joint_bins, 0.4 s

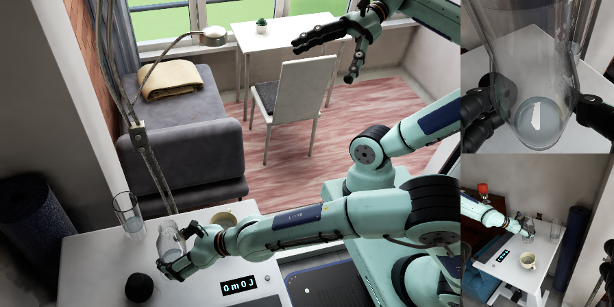R joints 57 -54 -7 120 17 111 -30, 262 -301 472, 85 36 -38, 39 -92 -1, 152, tips 0 -92 177, 15 90 178, -15 90 178. L joints -36 37 -18 105 -14 -5 92, 730 -48 114, 68 -38 -62, -51 -86 -4, 65, tips 0 44 176, 15 -42 178, -15 -44 178. Torso joints 550. Camera 687 423 1000, -16 -65 -74, -97 24 0

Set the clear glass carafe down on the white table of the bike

128 128 128 128 128 128 128 255 128 128 128 128 128 128 128 128 128 124 140 125 126 142 116 136 84 128 128 128 128 128 128 128 128 128 128
